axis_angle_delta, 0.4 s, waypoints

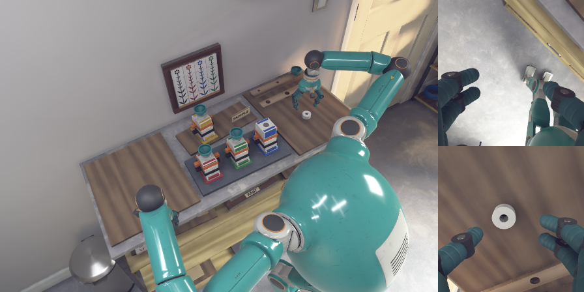R 340 -408 101, 1 0 -100, 73 68 0, 62, tips 0 -40 145, 12 39 147, -12 39 147. L 338 416 181, 0 0 -100, 28 -96 0, 70, tips 0 45 145, 12 -43 147, -12 -43 147. Base. Camera -110 589 1117, 46 -45 -77, -76 -64 -8

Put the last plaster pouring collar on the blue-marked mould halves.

right position: -0.4 -1.3 -3.8; rotation: -0.84 0.36 -0.40 0.1; gripper: 6.3; thumb: 0.0 -0.1 0.0; index: 0.0 0.1 0.0; middle: 0.0 0.0 0.0
left position: 0.0 0.0 0.0; gripper: 7.1; thumb: 0.0 0.1 0.0; index: 0.0 0.0 0.0; middle: 0.0 0.0 0.0
base: 0.0 0.0 0.0
